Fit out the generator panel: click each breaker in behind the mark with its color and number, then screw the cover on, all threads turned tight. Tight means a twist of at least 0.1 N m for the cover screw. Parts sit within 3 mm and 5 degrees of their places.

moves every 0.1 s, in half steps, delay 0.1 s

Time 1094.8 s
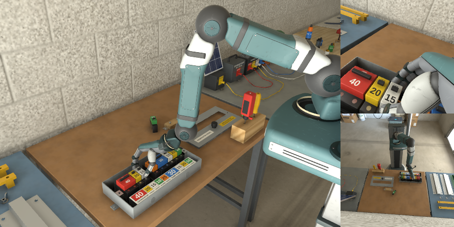C530 R477677451469589466427500569040t516519624i521574625m504574625e530545449

Rt500495500i500505500m500505500
Rt499491500i500509500m500509500
R500500500t499494500i500506500m500506500
Rt499497500i500503500m500503500
R500496500
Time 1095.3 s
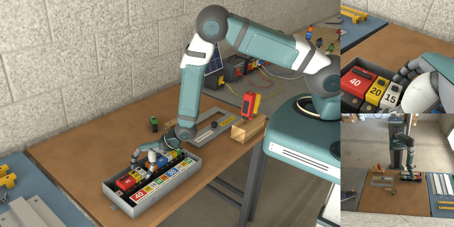C530 R477677451469589466427501569057t515511624i521583625m504583625e530545449

R499468502t500501500
R500442506505496497500
R503444526518484489500
R502462551534468479500
R501482573545452468500
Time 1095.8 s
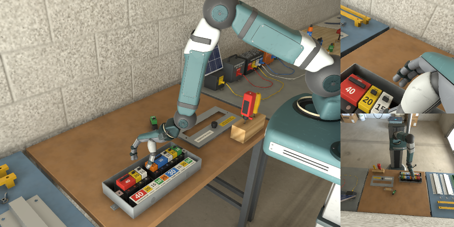C530 R477667455476593472422499562056t515511624i521583625m504583625e534536449

R501494588551440461500
R503500593550432459500
R505500595546428457500
R506502598542424458500
R509504597537420459500
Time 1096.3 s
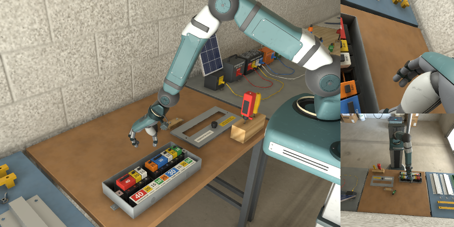C530 R479666481516598515402515509056t515511624i521583625m504583625e539532458

R510504597531418459500
R510504597526416462500
R512504600522414463500
R516504601517414463500
R516504605510412466500
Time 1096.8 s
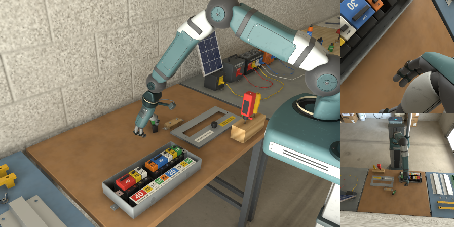C530 R482667505522582552426549454056t515511624i521583625m504583625e539540468

R516502605505410468500
R516502605500410471500
R518502601495414474500
R515500584493430481500
R509500561493450488500
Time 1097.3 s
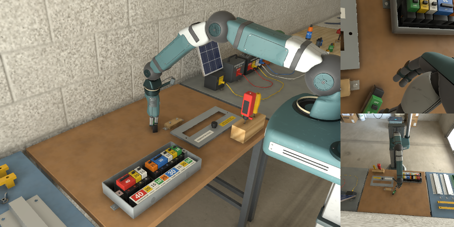C530 R485668536492578562504563422056t515511624i521583625m504583625e541555481

R503500530495472494500
R501500511
hold
hold
R497498497
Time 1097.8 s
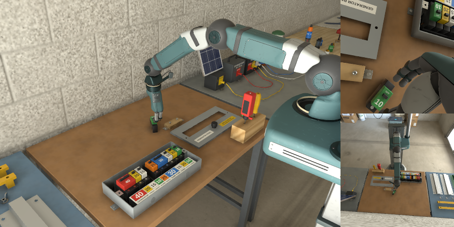C530 R486668542485580558520560423056t515511624i521583625m504583625e543562485

R494498498
hold
hold
hold
R501532498
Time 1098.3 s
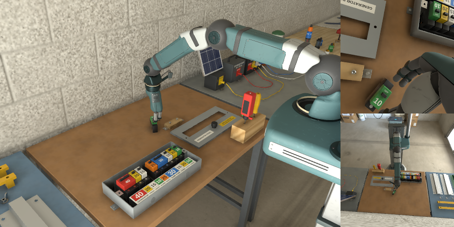C530 R485667542485580558520560423056t515511624i521583625m504583625e543562485

R499562498
R498568499
R500552500t500505500i500495500m500495500
R502530501
Rt500505500i500495500m500495500
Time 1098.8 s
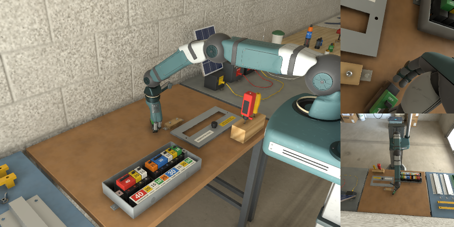C530 R485681541485580558520560423052t515514624i521580625m504580625e542573486

Rt500504500i500495500m500495500
Rt500504500i500495500m500495500
Rt500499500i500495500m500495500
Rt500502500i500499500m500500499
Rt500507499i500497499m500500499
R500500494t500509499
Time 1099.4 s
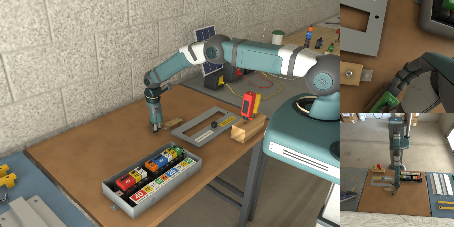C530 R485681541485580558520560423044t515515625i521574626m504574625e542574486

R502500471500498500500i499496499m500498500
R507500448500494500500
R509498436500492500500
R508500433500490500500i500496500
R507500435500492500500
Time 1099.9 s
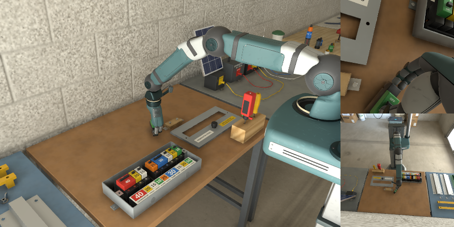C530 R486681532483580558523560424042t515518624i521574625m504575625e540566483

R506500437500498500500
R499500448500522500500
R488500463498548499500
R479502481498570499500
R476502491500582500500
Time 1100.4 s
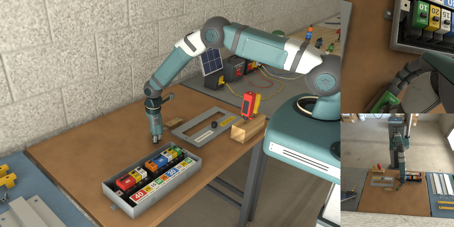C530 R486681517491580560512560421041t515518624i521574626m504574625e537559476

R473500498500588500500
R474500503500590500500
R477502508500590500500
R479502513500590500500
R483502516500590500500
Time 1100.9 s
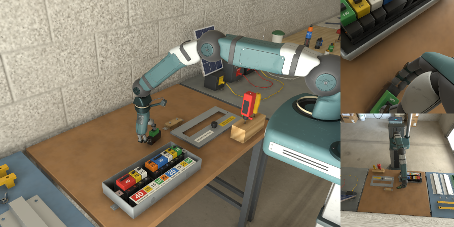C530 R481681516537580547451560437041t515518624i521574626m504575625e535570476

R487502517500590500500
R492500520502590501500
R496500522501590502500
R499502523502590501500
R502502521500590500500
